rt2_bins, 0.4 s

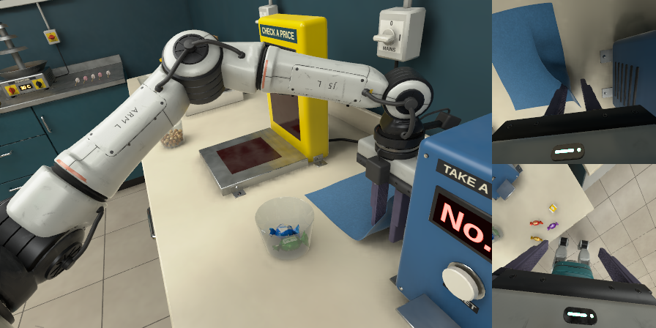R 371 33 322, 0 0 -100, 0 -100 0, 128. L 454 572 27, 0 0 -100, 70 -72 0, 34. Camera 434 116 457, -41 75 -52, 91 39 -15

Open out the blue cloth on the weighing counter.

0 128 128 128 128 128 128 0 128 128 152 128 128 128 187
